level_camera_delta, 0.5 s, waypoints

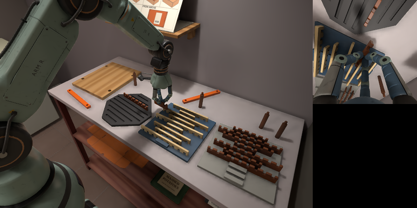R 9 522 672, 0 100 0, 65 0 76, 3, tips 0 -12 147, 5 5 146, -7 5 145. Camera 1455, -2 63 78, 100 3 0

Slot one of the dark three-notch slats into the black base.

R419510603500505500497t500508497i494494496m506496496
